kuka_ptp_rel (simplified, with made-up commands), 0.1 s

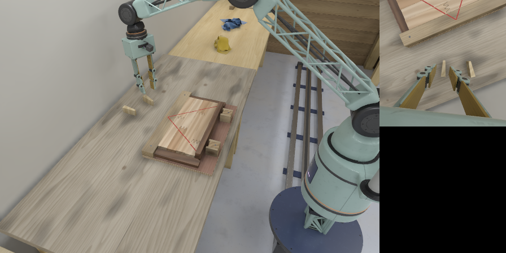R joints 1 50 62 3 75 -152, 968 -3 97, -12 6 -99, 51 86 -1, 45. Torso joints 9. Base. Camera 412 946 786, 25 -71 -66, -94 -34 0

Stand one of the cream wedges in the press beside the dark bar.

PTP_REL {A1 0.12, A2 0.52, A3 -0.59, A4 0.22, A5 -0.04, A6 -0.61}
